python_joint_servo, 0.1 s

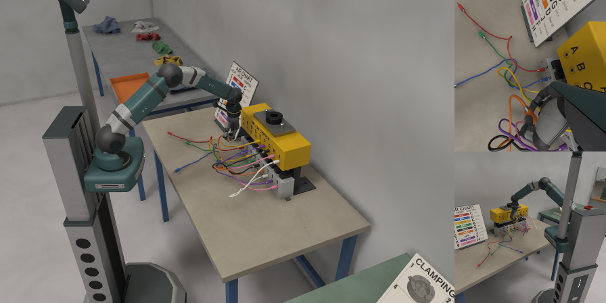R joints -34 49 77 56 -22, 510 311 1017, -35 -52 -78, 42 66 -62, 1, tips 17 35 106, 19 58 108, 6 45 63. Torso joints 749. Base. Camera 516 -1315 2060, 0 83 -56, 100 0 -1
arm.servo_j([-0.601, 0.854, 1.340, 0.976, -0.388])
arm.gripper.move(0.001)
arm.move_thumb(0.017, 0.035, 0.106)
arm.move_index(0.019, 0.058, 0.108)
arm.move_middle(0.006, 0.045, 0.063)
torso.move(0.749)
base.move(0.000, 0.000, 0.000)

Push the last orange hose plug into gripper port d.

arm.servo_j([-0.603, 0.822, 1.349, 0.887, -0.806])
arm.gripper.move(0.000)
arm.move_thumb(0.020, 0.054, 0.095)
arm.move_index(0.022, 0.039, 0.094)
